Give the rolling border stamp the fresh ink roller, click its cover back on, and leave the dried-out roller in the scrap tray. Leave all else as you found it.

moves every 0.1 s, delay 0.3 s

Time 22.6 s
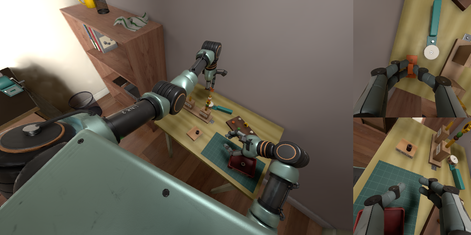C556 R560639313453573550538466586027t500477645i512522646m488522647e553629219 L548631395519598505459513410007t500509645i512486647m488485647e492579326

B499524538
B498533552
B498535554
B498529544
B499516526
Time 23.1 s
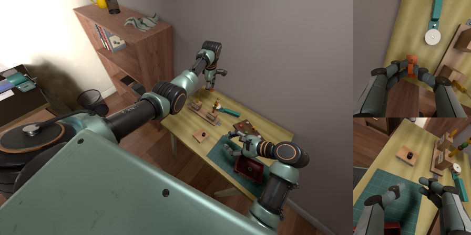C555 R559640313452572550538466586027t500477645i512522646m488522647e551629220 L547631395519598505459513410007t500509645i512486647m488485647e491579327

hold
hold
hold
hold
hold
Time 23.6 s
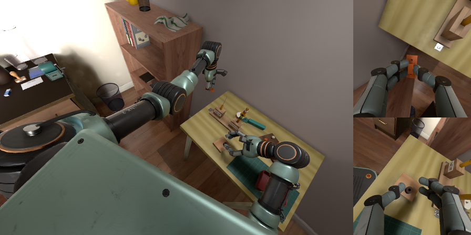C555 R560639312453573550538466586027t500477645i512522646m488522647e554629219 L548631395519598505459513410007t500509645i512486647m488485647e492579326

hold
hold
hold
R497505501
R494510503500501501500
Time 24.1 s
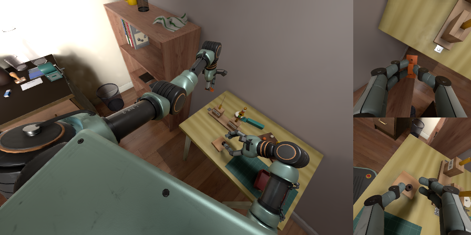C556 R560639313453573550538466586027t500477645i512522646m488522647e553629219 L548631395519598505459513410007t500509645i512486647m488485647e492579326

R493513503 Lt500481490i500520491m500522489
R496513502t500504500i500497500m500496500
R498512500t500505500i500496500m500495500
R499510500t500505500m500495500
R500506499t500505500i500496500m500495500
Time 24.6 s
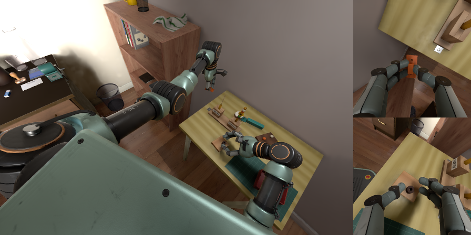C556 R558644314452572550539467586026t500478645i512521646m488521647e550629219 L548631395519598505459513410007t500509645i512486647m488485647e492579326

Ri500496500
Rt500501500i500500501m500499500
Rt500502499i500499500m500498499
Rm500497499
R499498499
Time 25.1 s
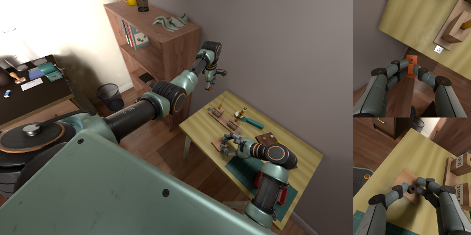C556 R558647314452572550539466586015t500484646i512516646m488515647e549629218 L548631395519598505459513410007t500509645i512486647m488485647e492579326

R499494500t500502500
R499489500
R500483500
R500480499i500499500
R500480499
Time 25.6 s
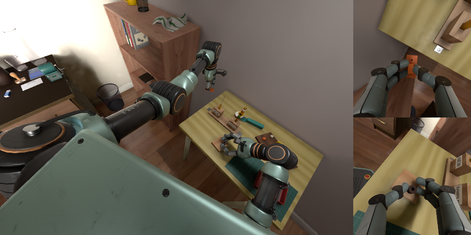C556 R558646314452572550539466586013t500485645i512516646m488514646e549629219 L548631395519598505459513410007t500509645i512486647m488485647e492579326

R499483499
R499490499
hold
hold
hold
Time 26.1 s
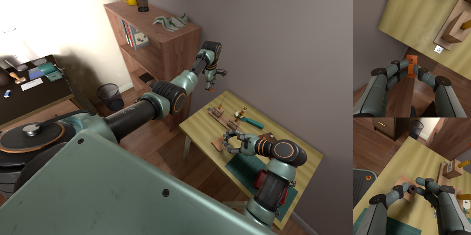C556 R558637314453572550539466586013t500485646i512515646m488514646e550629222 L548631395519598505459513410007t500509645i512486647m488485647e492579326

hold
R500499500
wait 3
B500497495
B500488481
B500476463
B499467449
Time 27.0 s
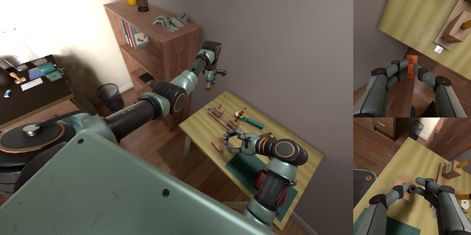C556 R558637314452572550539466586013t500485646i512515646m488514646e550629222 L548631395519598505459513410007t500509645i512486647m488485647e493579326

B499466446
B500470453
B500481470
hold
hold
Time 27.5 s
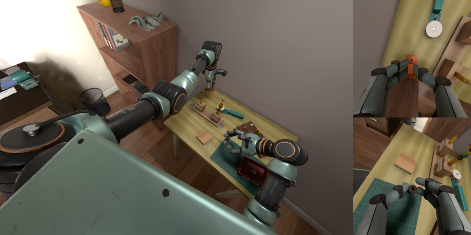C555 R558638314452572550539467586013t500485646i512515646m488514646e550629221 L548631395519598505459512410007t500509645i512486647m488485647e494579325

hold
hold
hold
hold
hold
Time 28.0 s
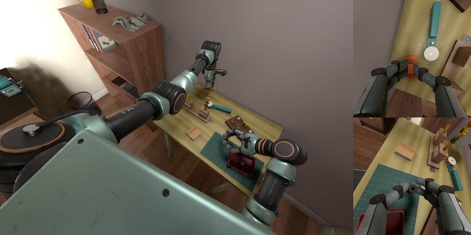C556 R558637314453573550539466586013t500485646i512515646m488514646e551629222 L548632395519598505459512410007t500509645i512486647m488485647e493579325

hold
hold
hold
R502497506
R504495515500499500500
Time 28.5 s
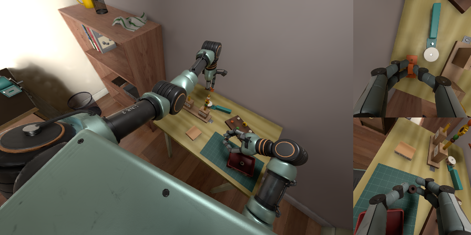C556 R558637314453572550539466586013t500485646i512515646m488514646e550629222 L548631395519598505459513410007t500509645i512486647m488485647e492579326

R508492528
R511490538500498500500
R512489546500498500500
R511490550500498499500
R509492552500498499500
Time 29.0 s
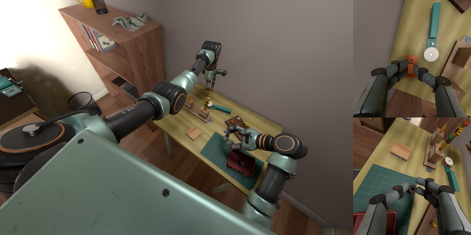C555 R560635322452572549538467586013t500485646i512515646m488514646e555627233 L548631395519598505459513410007t500509645i512486647m488485647e492579326

R506495552500498500500
R502501553500498500500
R498506550501498499500
R494510545501498499500
R492513538
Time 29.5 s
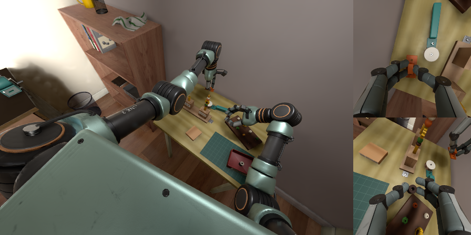C556 R565632349449573546534468588013t500485646i512515646m488514646e562616256 L548631395519598505459513410007t500509645i512486647m488485647e492579326

R492513528500499500500
R493511520500498500500
R494508513
R495505509501498499500
R496503505
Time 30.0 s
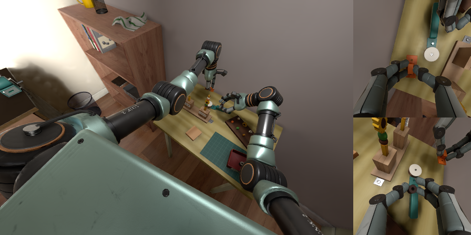C556 R562638369448573544531468590013t500485646i512515646m488514646e565604269 L548631395519598505459513410007t500509645i512486647m488485647e492579325

R497502503500499500500
hold
R500499500
R500499499
hold
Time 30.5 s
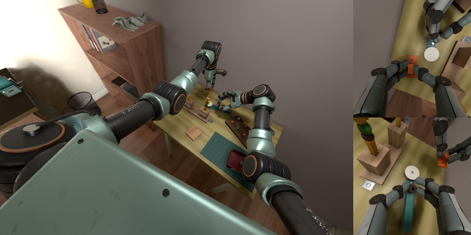C556 R560641373447573543528467590013t500485646i512515646m488514646e565601272 L548631395519598505459513410007t500509645i512486647m488485647e492579325

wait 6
R500498498
hold
hold
hold
R494500503
R489501506
R488502507501499500500
R491503505
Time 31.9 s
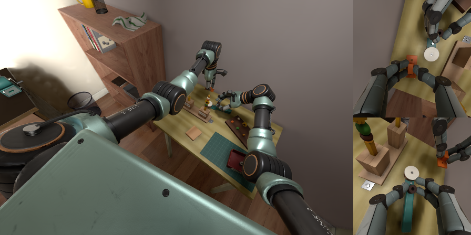C556 R559641374447573543528467590013t500485646i512515646m488514646e565601272 L548631395519598505459513410007t500509645i512486647m488485647e492579325

R495504502
R498505500
R500506499
R500506499
R500508498
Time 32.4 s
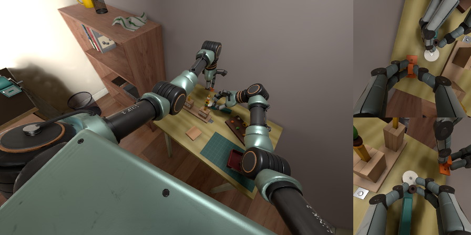C556 R555644376447573543527467590013t500485646i512515646m488514646e564599274 L548631395519598505459513410007t500509645i512486647m488485647e492579325

R500509498
R499510498
R500508499t500502499m500499500
R500505499t500501500
Rt500499500i500501500m500501500
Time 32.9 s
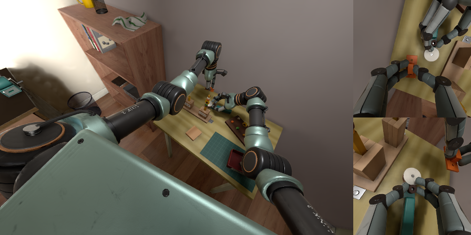C556 R555648376447573543527467590013t500485646i512515646m488514646e565598274 L548631395519598505459513410007t500509645i512486647m488485647e492579325

Rt500497500i500503500m500502500
Rt500496500i500504500m500504500
Rt500496500 Lt500482491m500523488
Rt500497500
Rt500498500
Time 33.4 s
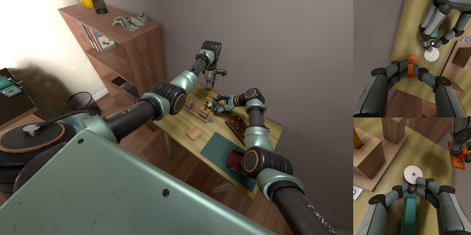C556 R556650376447573543527467590017t500483646i512517646m488517647e565598275 L548631395519598505459513410007t500509645i512486647m488485647e492579325

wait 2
R499492498
R500485498t500496500i500504500m500504500 L499499497
R503480496t500491500i500509500m500509500 L499503492
R507479492 L500508485
R517482484 L501513479501499501500
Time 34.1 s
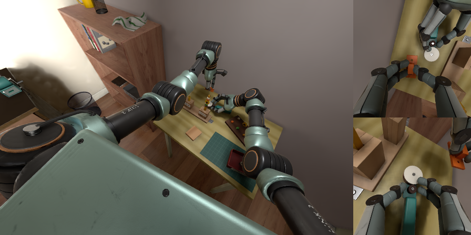C556 R556648376447573543527467590023t500479646i512519646m488519647e564598274 L548631395519598505459513410007t500509645i512486647m488485647e492580325

R526485477 L501515475
R530489474 L501514476501498501500
R529490475 L501512478
R522492481 L500510483500499501500
R513495488 L500507487500499501500
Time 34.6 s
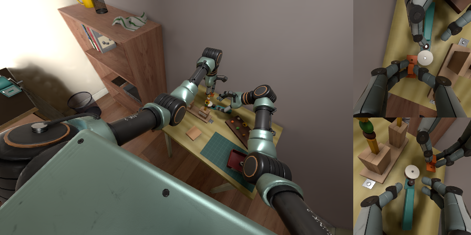C556 R564640370447573543527467590040t500471646i512528646m488528647e568604269 L548637386518598506460513409007t500509645i512486647m488485647e493592316

R505497494 L499504492
L499503494
R500499499 L499501496
hold
hold
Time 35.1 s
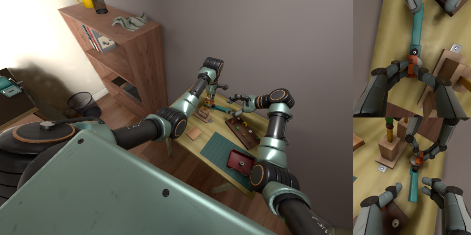C556 R572637363447573543527467590040t500471646i512528646m488528647e571607265 L548642380517598507462513409007t500509645i512486647m488485647e493597311

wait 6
L500499500
hold
hold
hold
L503500498
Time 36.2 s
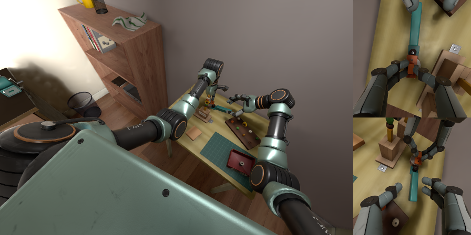C556 R572637363447573543527467590040t500471646i512528646m488528647e572607265 L549642379517598507462513409007t500509645i512486647m488485647e493597311

L507501497499500501500
L508501496
L506502497
L503503498
L501502499
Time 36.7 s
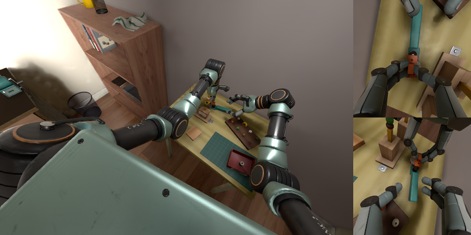C556 R572637363447573543527467590040t500471646i512528646m488528647e572607265 L551643379516599506462511408007t500509645i512486647m488485647e495595312

L499503499
L499503499
L499503499
L499503499
hold
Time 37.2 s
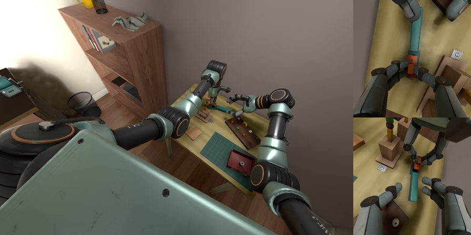C556 R572637363447573543527467590040t500471646i512528646m488528647e572607265 L552645378516599506461511408006t500509645i512486647m488485647e495595311

hold
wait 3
L498506498
L498509498
L497513497
L497516497
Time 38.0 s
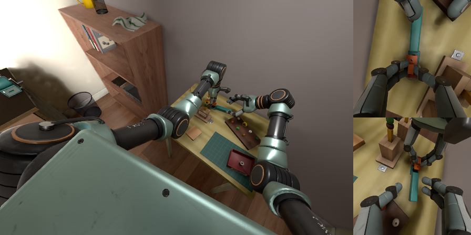C555 R572637363447573543527467590040t500471646i512528646m488528647e572606266 L552645379517598506462512408006t500509645i512486647m488485647e495595312

L497519497t500478488m500519492
L496521496
L496522496
hold
hold
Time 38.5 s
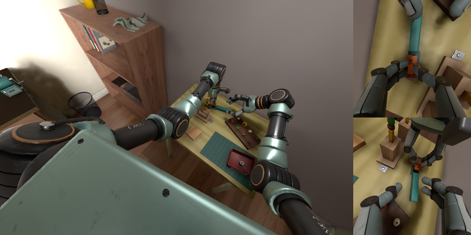C555 R573637364447573543527466590040t500471646i512528646m488528647e572606267 L553646380517598508462514409007t500508644i512485647m488484646e495596313

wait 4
L497517498
L498512498
L498508499
L498503499
L498501499
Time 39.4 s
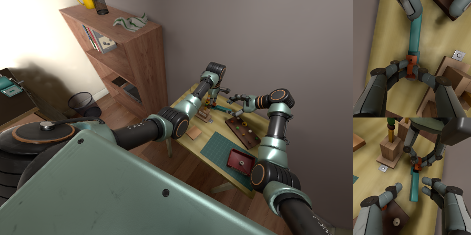C555 R573637364447573543527467590040t500471646i512528646m488528647e572606267 L553645380517598507462513409007t500508644i512485647m488484646e495596313

L499499499
hold
hold
L498497498500501500500
L498496498500503500500
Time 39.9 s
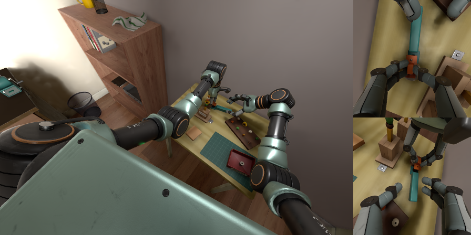C556 R572637363447573543527467590040t500471646i512528646m488528647e572606265 L552645379516599506461511408007t500508644i512485647m488484647e495595312

hold
hold
L499501499
L499502499
L499503499
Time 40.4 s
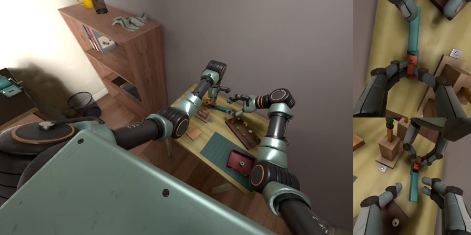C556 R572637363447573543527467590040t500471646i512528646m488528647e572607265 L552644378516599505459511409007t500508645i512485647m488484647e495595311

L499502499
hold
L499500499
hold
hold
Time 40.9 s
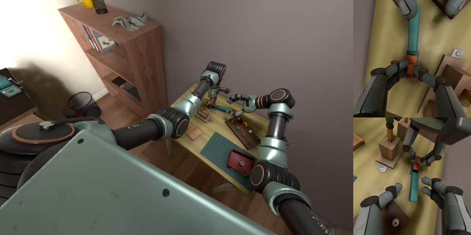C556 R572637363447573543527467590040t500471646i512528646m488528647e572607265 L552646378516599505459511409007t500508645i512485647m488484647e495596311

L498503498
L498506498
L498509497
L497513497
L497515497
L496517497
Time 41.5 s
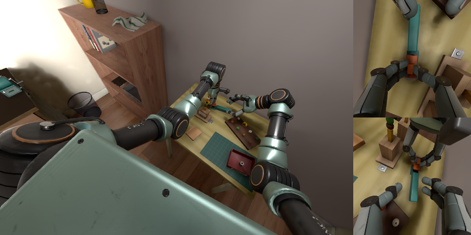C555 R572637363447573543527467590040t500471646i512528646m488528647e572607266 L552646379517598506459512410007t500508644i512485647m488484647e495596312

L497518497
hold
L497518497
hold
hold
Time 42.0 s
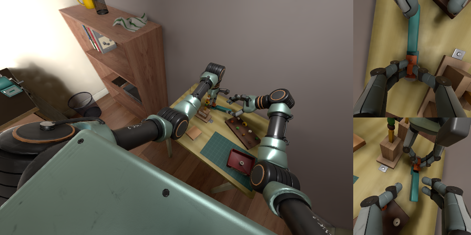C555 R572637364447573543527466590040t500471646i512528646m488528647e572606267 L552647379517598507459513410007t500508644i512485647m488484647e495596313

L497513498
L498509498
L498504499
L499500499
L499497499
L499495499
L499495499
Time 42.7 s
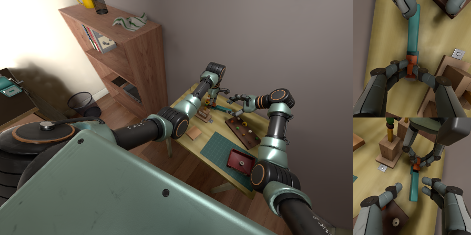C555 R572637363447573543527467590040t500471646i512528646m488528647e572606266 L552646379517598506459512410007t500508644i512485647m488484647e495596312

hold
hold
hold
L499500499
L499502499t500484492i500515494m500514495
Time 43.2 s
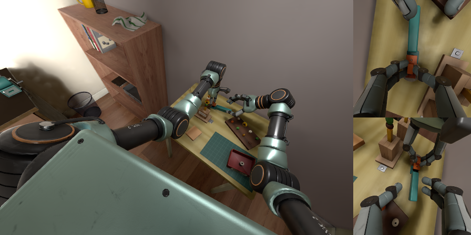C556 R572637363447573543527467590040t500471646i512528646m488528647e572607265 L552645378516599505459511409007t500508645i512485647m488484647e495596311

Lt500494497i500505498m500505498
Lt500501500i500499500m500499500
Lt500502500i500498500m500498500
Lt500503500i500497500m500496500
Lt500504500i500496500m500496500
Lt500510500i500495499m500495499
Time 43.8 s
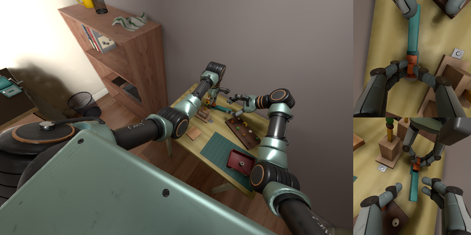C556 R572637363447573543527467590040t500471646i512528646m488528647e572607265 L552646378516599505459511409009t500510645i512484647m488483647e495596311

Li500498499m500498499
Lm500501500
Lm500501500
hold
hold
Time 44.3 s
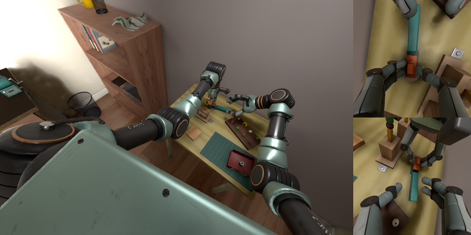C556 R572637363447573543527467590040t500471646i512528646m488528647e572607265 L552646378516599505459511409023t500519645i512479647m488479646e495596311

hold
L500496499
L499491499t500506500i500495500m500495500
L498481501t500513500i500488500m500487500
L496472503i500488500
L492463510499500498500
L487459517498500496500
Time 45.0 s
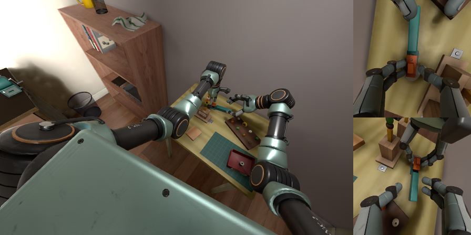C556 R572637363447573543527467590040t500471646i512528646m488528647e572607265 L552644378516599505459511409029t500523645i512477646m488478646e495595312

L485459521497500493500
L485463519496500492500
L488472514497500493500
L493482508498500496500
L497491503499500498500
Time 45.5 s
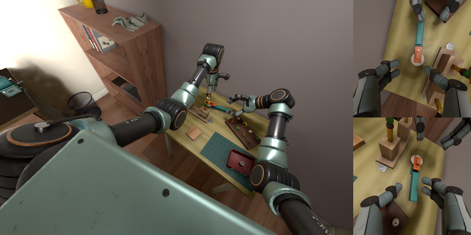C556 R572637363447573543527467590040t500471646i512528646m488528647e572607265 L547625386523597502460512409050t500534645i512467647m488467646e490589321

hold
L499499499
L499499499
hold
hold
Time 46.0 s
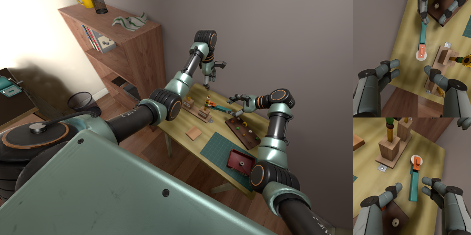C556 R572637363447573543527467590040t500471646i512528646m488528647e572607265 L544619389528596500461511409050t500534645i512467647m488467646e488586324

hold
hold
hold
hold
hold
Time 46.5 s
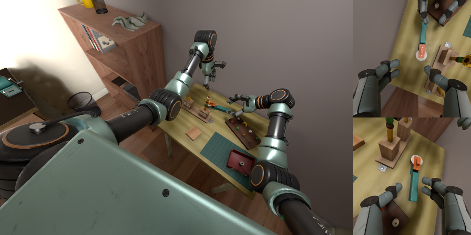C556 R572637363447573543527467590040t500471646i512528646m488528647e572607265 L544619389528596500461511409050t500534645i512467647m488467646e488586324

hold
hold
hold
hold
hold
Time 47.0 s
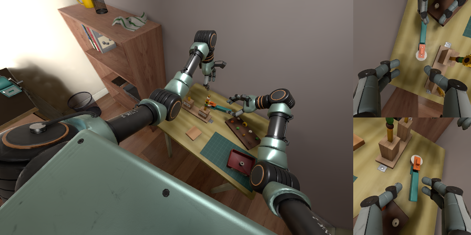C556 R572637363447573543527467590040t500471646i512528646m488528647e572607265 L544619389528596500461511409050t500534645i512467647m488467646e488586324

done
